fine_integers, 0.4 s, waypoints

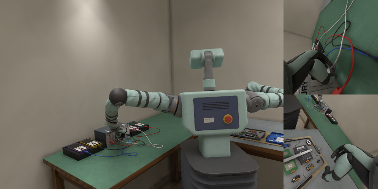R 432 -333 133, -5 2 -100, 41 91 0, 18, tips 14 18 90, 14 60 92, 6 37 62. L 261 534 25, 22 25 -94, -74 67 0, 0, tips 15 -29 91, 16 -45 92, 5 -37 62. Base. Camera -1114 391 566, 99 -2 -17, -2 -100 -5
43178,-33257,13350,-6434,-30194,-106,1779,1353,1805,9043,1399,6025,9183,550,3662,6185,26122,53365,2548,-11471,25804,2012,0,1491,-2899,9082,1583,-4466,9234,549,-3656,6223,0,0,0

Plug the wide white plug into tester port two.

43169,-33302,13339,-6432,-30204,-120,1846,1340,1786,9042,1402,6031,9179,547,3674,6171,26554,53992,2668,-11470,25798,2015,0,1735,-4638,8021,1976,-2822,7983,549,-3659,5926,3,-1,-1
